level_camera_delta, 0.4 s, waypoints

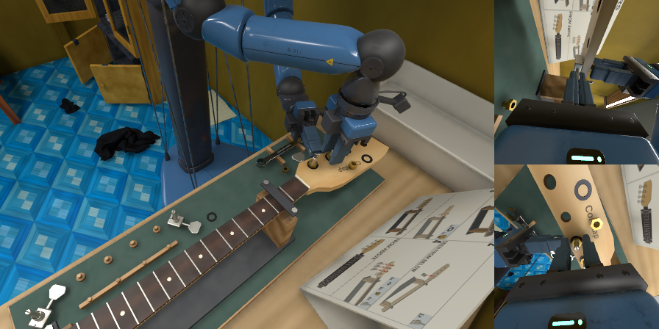R 208 441 391, 0 100 0, 28 0 -96, 26. L 187 481 432, 17 0 -99, 0 -100 0, 4. Base. Camera 605, 4 78 62, 100 -6 0

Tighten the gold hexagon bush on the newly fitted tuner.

R500500500499397499500 L500500500500500500496 B500500500
